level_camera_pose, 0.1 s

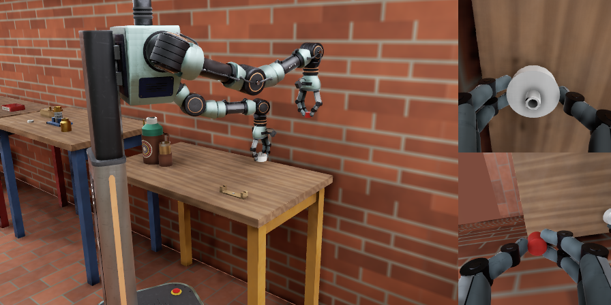R 311 324 1636, 0 100 0, -70 0 71, 13, tips 0 -15 144, 12 15 146, -12 16 146. L 136 574 1867, 0 100 0, -63 0 -77, 51, tips 0 34 145, 12 -35 147, -12 -34 146. Base. Camera 623, 0 28 96, 100 1 0
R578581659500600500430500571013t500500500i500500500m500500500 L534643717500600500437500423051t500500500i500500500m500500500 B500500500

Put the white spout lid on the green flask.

R578581659500600500430500571000t500518492i500485494m500483493 L538632714500600500445500417037t500477494i500520496m500518496
